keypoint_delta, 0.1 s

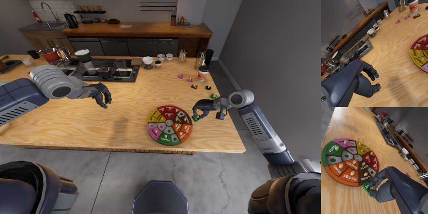R 219 504 363, 0 100 1, -77 -1 64, 6, tips 15 36 125, 24 56 125, 6 59 125, -10 40 65, -21 39 58. L -258 378 344, 0 100 0, -5 0 -100, 15, tips 15 -32 125, 24 -62 126, 6 -62 125, -9 -40 66, -21 -39 59. Base. Camera 1531, 0 76 65, 100 0 0

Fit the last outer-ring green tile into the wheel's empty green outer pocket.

R458501469499499506500499490t500502500i500499500m500499500r500500500l500500500 L500500500t500500500i500500500m500500500r500500500l500500500 B500500500
